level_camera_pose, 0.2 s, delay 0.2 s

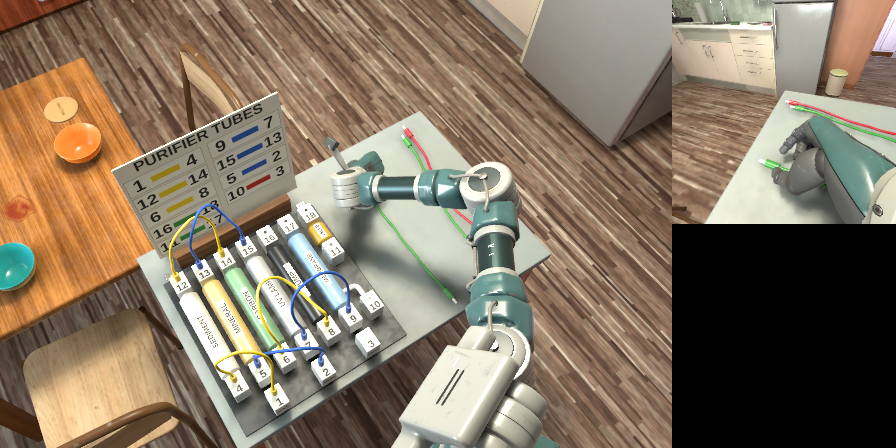R 39 1254 892, -32 81 49, 84 0 55, 11, tips 15 28 124, 16 66 126, 6 43 74, -10 40 66, -22 39 60. Base. Camera 2092, 0 87 50, 100 1 0
R510814473468581549584500555011t500500500i500500500m500500500r500500500l500500500 B500500500

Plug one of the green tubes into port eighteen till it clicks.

R509815474469581550585500553012t499501500r500500499l501500499
